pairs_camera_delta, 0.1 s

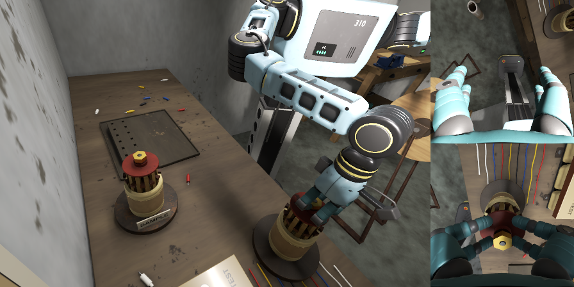R 223 150 454, -11 76 64, -85 26 -46, 25, tips 19 -20 109, 19 21 109, -19 21 110, -19 -21 109. L 571 -130 466, -11 77 63, -99 -4 -13, 112, tips 19 66 131, 19 -66 131, -19 -66 131, -19 66 131. Base. Camera 1390, 11 -77 -63

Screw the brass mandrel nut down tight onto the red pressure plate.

R: position x=-1 y=+1 z=-1 rotation rx=-0.7 ry=+5.0 rz=+4.1 grip=-24 thumb thumb_x=+0 thumb_y=+12 thumb_z=-8 index index_x=+0 index_y=-17 index_z=-12 middle middle_x=+0 middle_y=-18 middle_z=-12 ring ring_x=+0 ring_y=+18 ring_z=-12 | L: position x=+0 y=+0 z=+0 | base forward=+0 left=+0 turn_left=+0.0
